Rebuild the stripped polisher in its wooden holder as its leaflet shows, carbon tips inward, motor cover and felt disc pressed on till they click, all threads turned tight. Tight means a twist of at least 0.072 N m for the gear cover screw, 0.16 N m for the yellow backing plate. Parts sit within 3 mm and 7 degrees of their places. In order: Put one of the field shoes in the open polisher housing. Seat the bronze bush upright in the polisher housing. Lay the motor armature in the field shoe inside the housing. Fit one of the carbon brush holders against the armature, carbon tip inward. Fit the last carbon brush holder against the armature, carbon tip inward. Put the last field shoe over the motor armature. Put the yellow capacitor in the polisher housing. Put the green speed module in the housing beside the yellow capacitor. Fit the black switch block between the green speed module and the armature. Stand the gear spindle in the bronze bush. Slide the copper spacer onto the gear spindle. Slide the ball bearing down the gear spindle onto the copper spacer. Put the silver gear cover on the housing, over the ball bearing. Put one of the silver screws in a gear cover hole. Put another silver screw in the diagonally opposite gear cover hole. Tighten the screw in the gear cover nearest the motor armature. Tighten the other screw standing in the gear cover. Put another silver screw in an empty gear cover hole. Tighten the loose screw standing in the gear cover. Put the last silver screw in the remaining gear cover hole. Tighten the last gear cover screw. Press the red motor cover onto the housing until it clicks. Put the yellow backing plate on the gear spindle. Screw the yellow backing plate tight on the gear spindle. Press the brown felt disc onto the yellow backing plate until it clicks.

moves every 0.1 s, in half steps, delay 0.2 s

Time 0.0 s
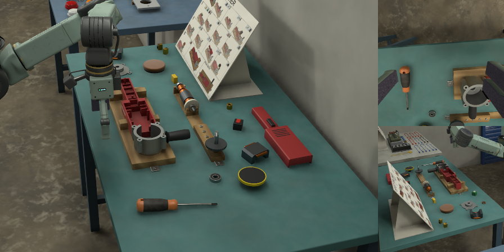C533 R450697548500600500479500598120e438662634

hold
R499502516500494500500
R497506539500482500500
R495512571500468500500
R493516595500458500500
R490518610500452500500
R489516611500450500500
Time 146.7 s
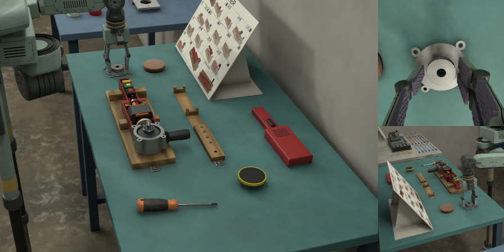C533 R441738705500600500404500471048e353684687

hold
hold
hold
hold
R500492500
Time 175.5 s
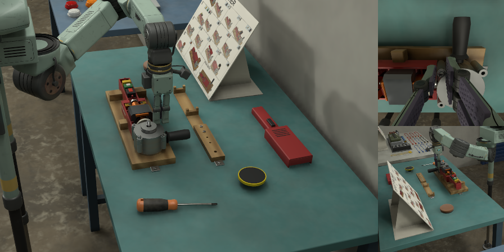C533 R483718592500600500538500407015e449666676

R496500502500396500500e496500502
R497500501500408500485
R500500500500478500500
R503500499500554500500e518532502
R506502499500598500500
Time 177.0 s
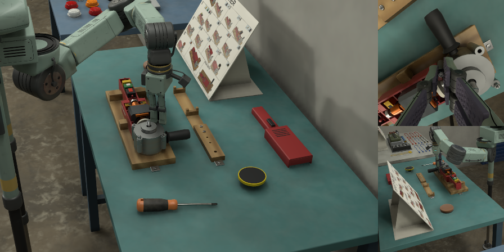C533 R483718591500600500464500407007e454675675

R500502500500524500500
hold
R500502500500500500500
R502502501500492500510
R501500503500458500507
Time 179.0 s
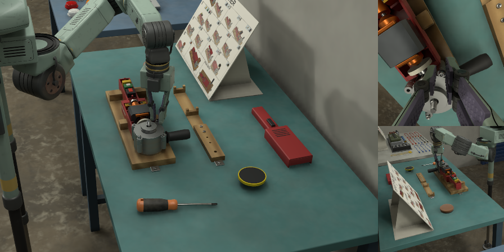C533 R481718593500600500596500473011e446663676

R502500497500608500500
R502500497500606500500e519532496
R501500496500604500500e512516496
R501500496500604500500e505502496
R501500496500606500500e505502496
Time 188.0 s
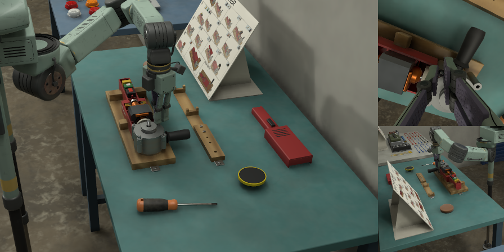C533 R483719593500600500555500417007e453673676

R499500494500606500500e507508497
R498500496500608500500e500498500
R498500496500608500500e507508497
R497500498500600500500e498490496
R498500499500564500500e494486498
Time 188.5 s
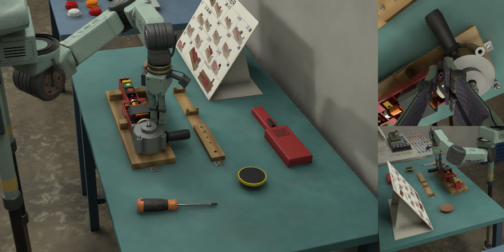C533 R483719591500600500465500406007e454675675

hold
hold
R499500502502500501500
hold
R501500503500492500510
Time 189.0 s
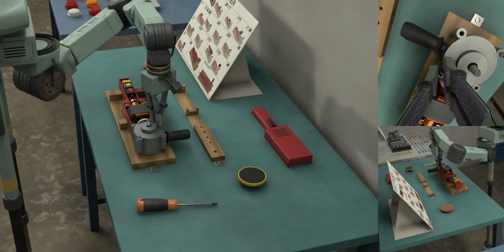C533 R482719591500600500425500433007e454673675

R501500503500458500507
R502500504500418500500
R502500504500396500500
R501498506500392500500e484476501
R501498506500394500500e493494503
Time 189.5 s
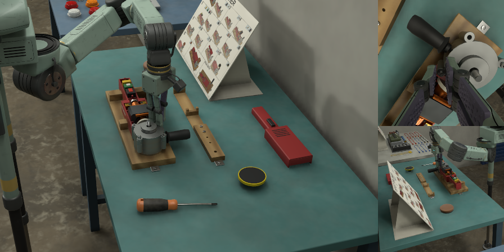C533 R483719591500600500446500416014e452669675

R501500506499394502500e499506504
R499500504500396500500e493496503
R497500505500394500500e495500504
R495500504500394500500e498504503
R496500502500394500500e496498502
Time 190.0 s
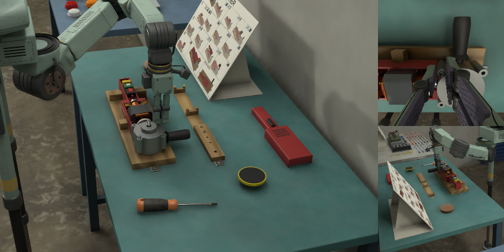C533 R483718592500600500537500407014e449666676

R496502502500394500500
R496502502500408500485e494494501
R499500502500476500500e515532506
R504502498499556502500
R507502497500598500500
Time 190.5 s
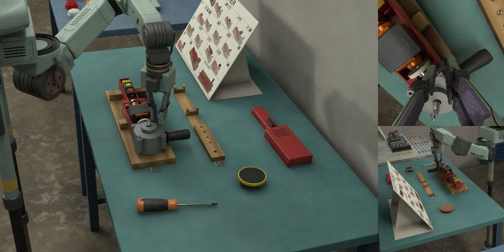C533 R482719593500600500596500473014e447664676

R504500498500606500500
R502500497500606500500e515522496
R502500497500606500500e508506496
R501500496500606500500e502494497
R501500496500606500500e505502496
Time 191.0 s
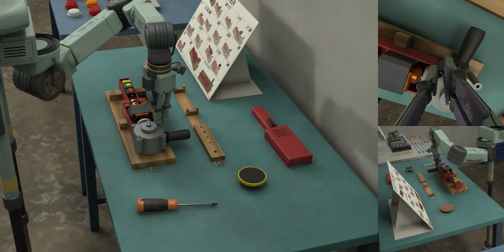C533 R483719593500600500555500416008e453675676

R499500494500606500500e502498497
R498500496500606500500e504504498
R498500496500606500500e501496498
R497500498500598500500
R498500499500564500500
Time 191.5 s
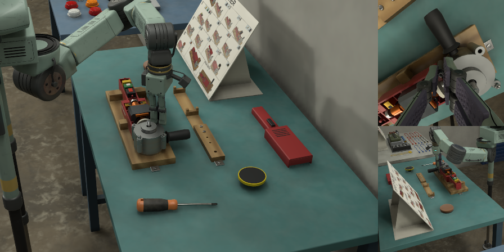C533 R483719591500600500464500407007e454674675

R500500500500526500500
hold
hold
R501500503500458500510
R502500504500416500507
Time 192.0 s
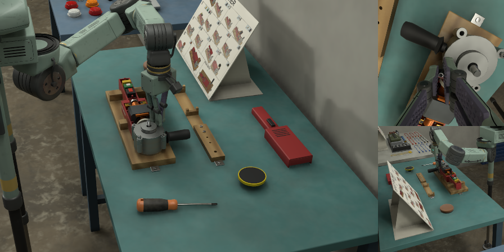C533 R482719591500600500425500433007e456677675

R503498507500394500500
R502498504500394500500
R501498506500394500500e479470502
R499498504500392500500e488486504
R498500506498392499500e495506507
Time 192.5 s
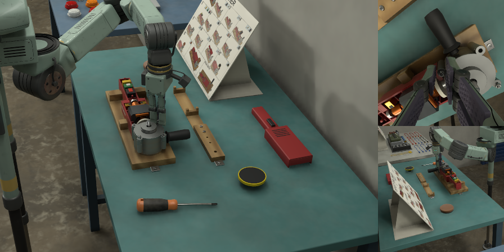C533 R483718592500600500481500402015e450667675

R498500503500396500500e497502505
R498500503500394500500e498504503
R496500502500394500500e493494503
R495502504500394500500e495500504
R495504504500406500485
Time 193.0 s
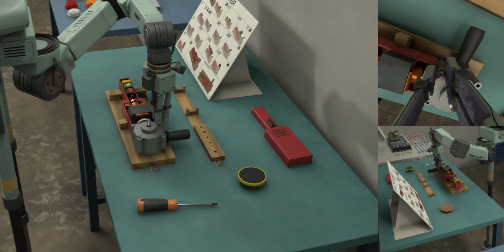C533 R482718593500600500569500428015e449666676

R500502500500476500500e503508502
R503500499500554500500
R505502496500598500500
R504502498500606500500
R503502495500608500500e522534496
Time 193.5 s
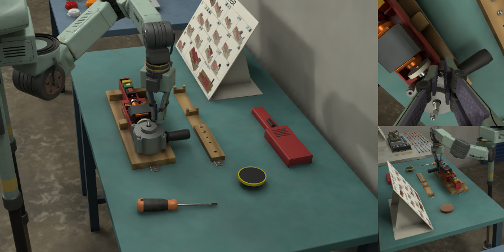C533 R482719593500600500591500459008e449668677

R502502497500608500500e513518495
R501502496500608500500e505504496
R501502496500608500500e505504496
R499502494500608500500e505500496
R498502496500606500500e505502496
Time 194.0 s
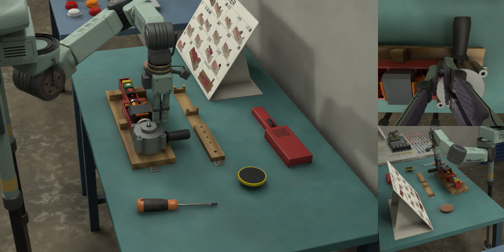C533 R483719592500600500520500402007e453674676

R498502496500606500500e501498498
R497502498500598500500e501500498
R498502499500562500500
R500500500500526500500
hold
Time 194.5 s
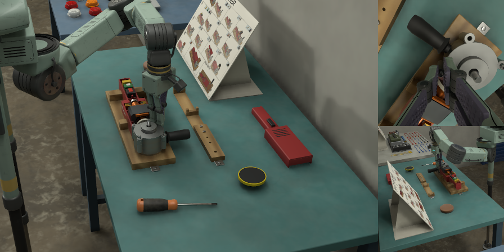C533 R482719591500600500434500425007e454674675

R499500502500500500500
R501500503500492500510
R501500503500458500507
R502500504500420500500
R502498504500398500500
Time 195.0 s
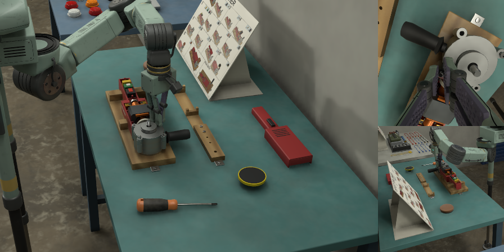C533 R482719591500600500426500432008e455675675

R501498506500392500500e474456499
R501498506500392500500e487482501
R501500506500394500500e498504503
R499500504500396500500e495500504
R497500505500396500500e495498504
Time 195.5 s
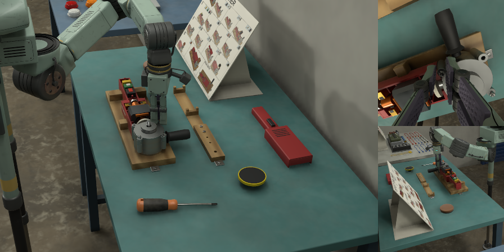C533 R483718592500600500501500400015e449666676

R495498504500394500500e493494503
R496500502500392500500e499506504
R496502502500394500500e492492502
R496504502500410500485
R499502502500476500500
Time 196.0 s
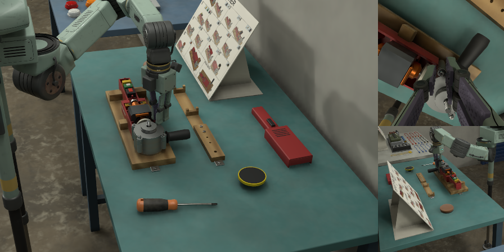C533 R482718593500600500582500442014e448666676

R503500499500554500500e519534504
R505500496499596502500
R503500495500606500500
R503500495500608500500
R502500497500608500500e514524497
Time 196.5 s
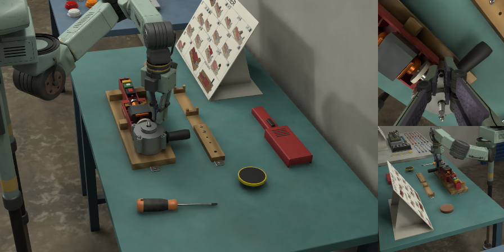C533 R482719593500600500582500443008e450669677

R501500496500606500500e511518498
R501500496500604500500e504502498
R498500496500604500500e507508497
R498500496500606500500e498494499
R498500496500608500500e504504498
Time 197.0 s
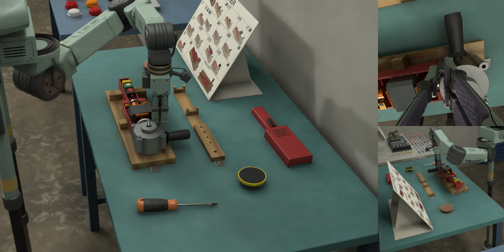C533 R483719592500600500501500400007e454675676

R497500498500600500500e498490496
R498500499502564501500e497490501
hold
hold
R499500502500500500500
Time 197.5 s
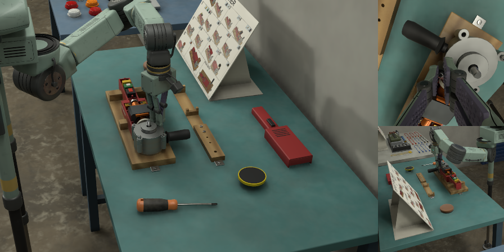C533 R482719591500600500427500432007e454674675

hold
R501500503500492500510
R501500503500456500507
R502498504500418500500
R502498504500398500500
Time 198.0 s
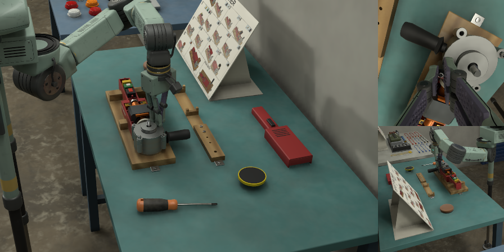C533 R482719591500600500426500433009e454674675

R502498504499394502500e484476501
R501498506500396500500e492494504
R501500506500394500500e498506506
R498500506500394500500e492496504
R497500505500394500500e495500504
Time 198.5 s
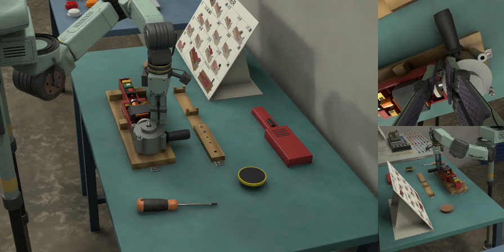C533 R483718592500600500500500400014e450666676

R495500504500392500500e498504503
R496500502500396500500e496498502
R496502502500394500500
R496502502500408500485e492492502
R500502500500480500500e515532506
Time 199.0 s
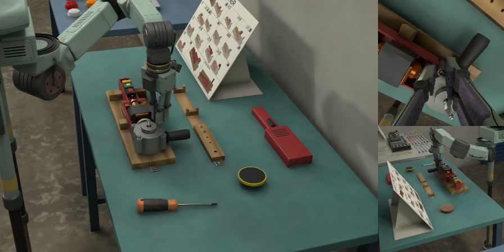C533 R482718593500600500582500442014e448666676

R504502498499556502500
R504502498500598500500
R504500498500606500500
R502500497500608500500e515522496
R502500497500608500500e508508496
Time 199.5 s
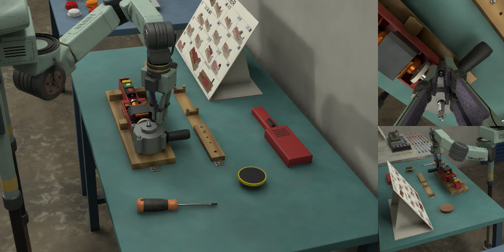C533 R482719593500600500582500443008e451671677

R501500496500608500500e502498497
R501500496500606500500e505502496
R499500494500608500500e504500498
R498500496500608500500e507506497
R498500496500606500500e501498498
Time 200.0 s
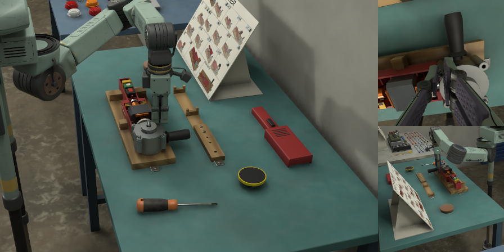C533 R483719592500600500502500400007e454674676

R497500498500600500500
R498500499500564500500
hold
hold
hold
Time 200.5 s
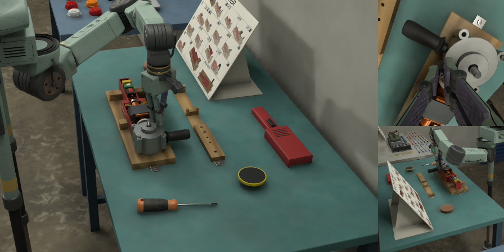C533 R482719591500600500427500432007e455677675

R501500503500458500510
R502498504500416500507
R503498507500392500500
R501498506500394500500
R501498506500394500500e480468501
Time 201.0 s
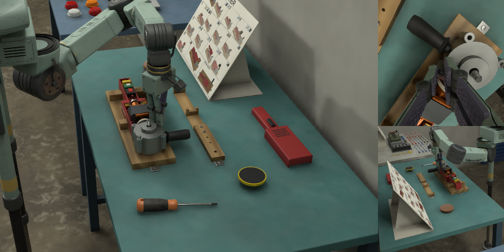C533 R482719591500600500447500415013e453673675

R499498504500394500500e489486502
R499500504500394500500e499506504
R498500503500394500500e493494503
R498500503500394500500e495500504
R495500504500396500500e495500504
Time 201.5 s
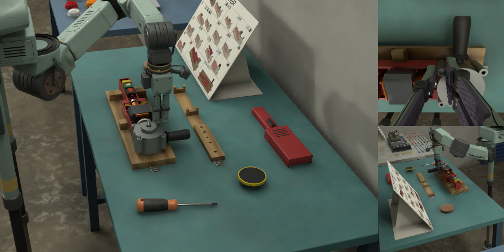C533 R483718593500600500537500407015e449666676

R496502502500396500500e498506506
R496502502500406500485
R500502500500478500500e502506501
R503500499500556500500
R504502498499598502500
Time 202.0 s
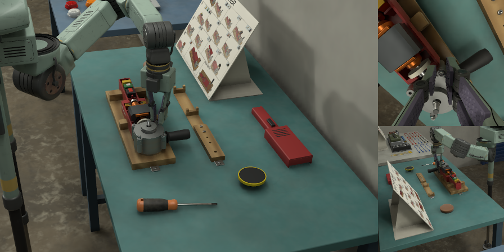C533 R482719593500600500596500474014e447665677

R502502497500606500500
R503502495500608500500e523536499
R502502497500608500500e515520496
R501502496500608500500e507506497
R501500496500608500500e505504496
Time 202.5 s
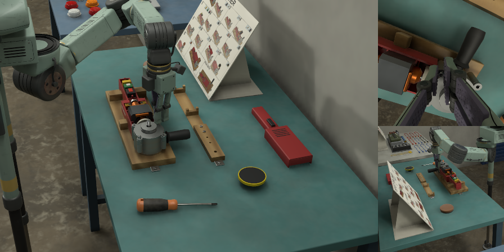C533 R483719593500600500555500417007e453674676

R499500494500606500500e502498497
R498500496500604500500e504502498
R498500496500604500500e501496498
R497500498500598500500e501500498
R498500499500566500500
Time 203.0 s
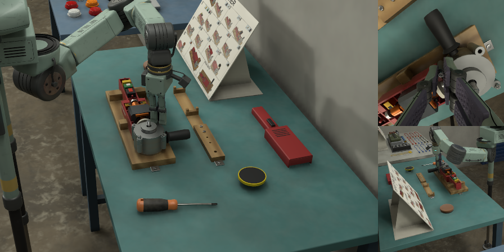C533 R483719591500600500464500407007e454675675

hold
hold
hold
R501500503502458501510
R501500506502416501507
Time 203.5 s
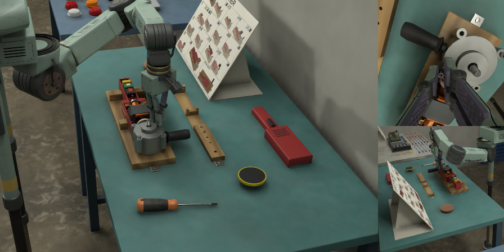C533 R482719591500600500425500433007e455675675

R503498507500396500500
R503498507500392500500e472454502
R501498506500394500500e487480501
R499498504500394500500e498502503
R498500503500394500500e495500504
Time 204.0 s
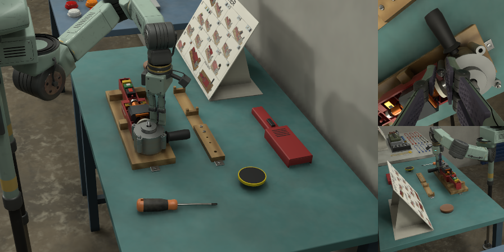C533 R483719592500600500482500402015e450666675

R498500503500396500500e495500504
R497500505500394500500e493496503
R497500505500394500500e499508504
R496502502500394500500e492492502
R496504499500408500485
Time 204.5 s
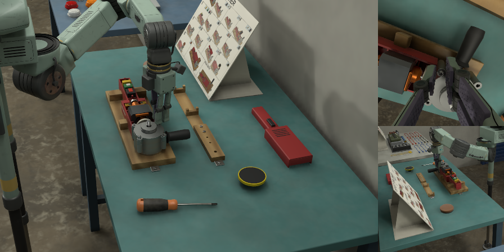C533 R482718593500600500569500428015e448666676

R497502501500478500500
R503500499500556500500e519534504
R504500498500598500500
R504500498500608500500
R502500497500608500500
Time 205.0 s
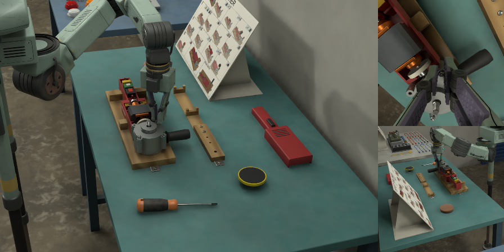C533 R482719593500600500591500460008e448666677

R502500497500608500500e517526497
R501500496500604500500e511512495
R501500496500606500500e503498495
R501500496500608500500e508508496
R498500496500606500500e502496497
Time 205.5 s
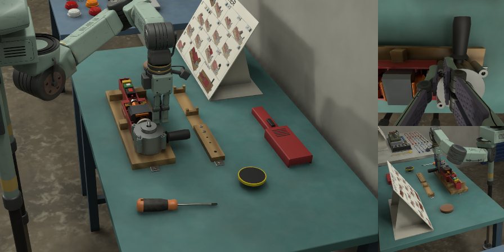C533 R483719592500600500521500402007e454675676

R498500496500606500500e505504496
R497500498500598500500e498490496
R498500499500566500500e496490499
hold
R500500500500504500500
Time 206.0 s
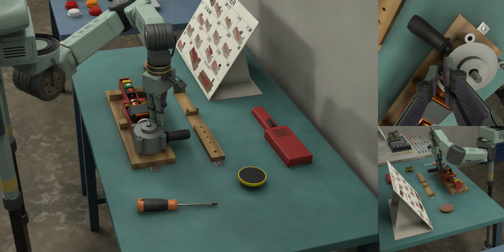C533 R482719591500600500434500425007e455675675

hold
R501500503500492500510
R501500503500458500507
R502498504500420500500
R502498504500398500500
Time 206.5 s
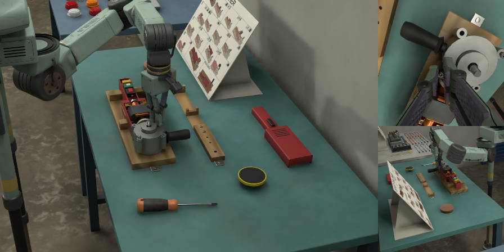C533 R482719591500600500426500432008e454674675

R502498504500394500500e486474500
R501498506500394500500e493494503
R499500504499394502500e499508504
R498500506500394500500e493496503
R497500505500394500500e495500504
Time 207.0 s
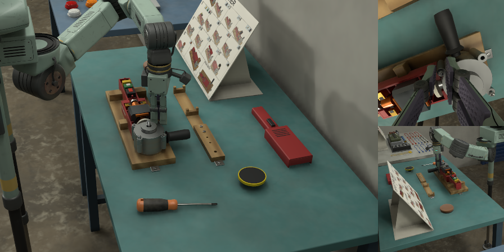C533 R483718592500600500501500400014e450666676

R497500505500394500500e498504503
R496500502500394500500e496500502
R496502502500394500500
R496502502500408500485e493492500
R500502500500478500500e515528503
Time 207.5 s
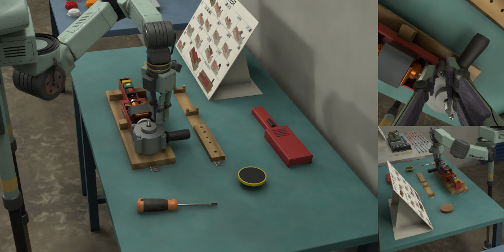C533 R482718593500600500581500442014e448666677

R504502498499554502500
R504500498500598500500
R504500498500608500500
R503500495500608500500e518522495
R503500495500608500500e511508495
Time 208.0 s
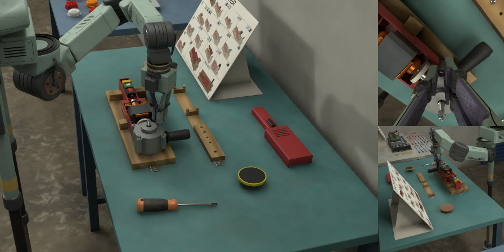C533 R482719593500600500582500443008e451672677

R501500496500608500500e502496497
R501500496500606500500e505504496
R501500496500606500500e502498497
R498500496500606500500e505502496
R498500496500608500500e501496498
